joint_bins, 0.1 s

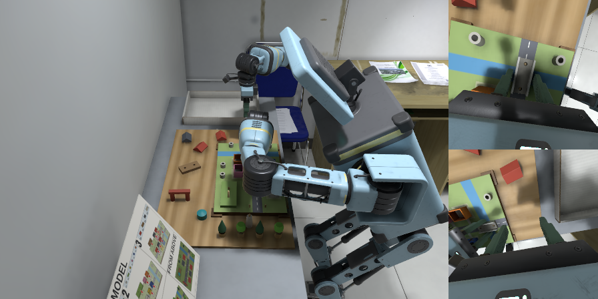R joints 143 68 -93 117 -76 101 -131, 435 -335 154, 0 0 -100, 2 -100 0, 66. L joints 123 -5 -91 93 87 -68 8, 399 -189 48, 1 -36 -93, -100 -1 -1, 43. Torso joints 333. Base. Camera 473 1008 952, 3 -80 -60, -100 -3 -1

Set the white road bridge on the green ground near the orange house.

123 120 122 116 122 120 116 159 129 128 128 128 128 128 128 106 127 128 128 128
